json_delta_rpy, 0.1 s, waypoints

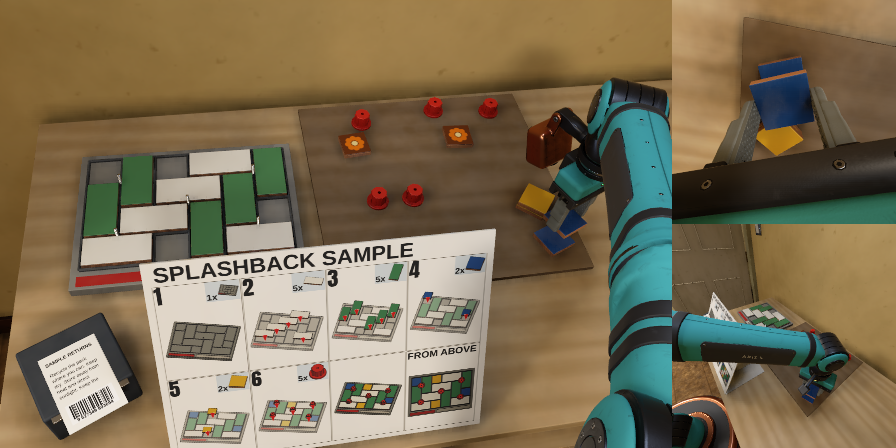R 565 -370 82, 0 0 -100, -25 97 0, 49. Base. Camera 111 231 884, 54 -24 -81, -32 -95 6

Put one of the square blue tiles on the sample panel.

{"arm": {"position": {"x": 0.5, "y": 0.0, "z": 5.3}, "rotation": {"roll": 0.0, "pitch": 0.1, "yaw": 0.1}, "grip": 0.37}, "base": {"forward": 0.1, "left": -0.2, "turn_left": 0.0}}
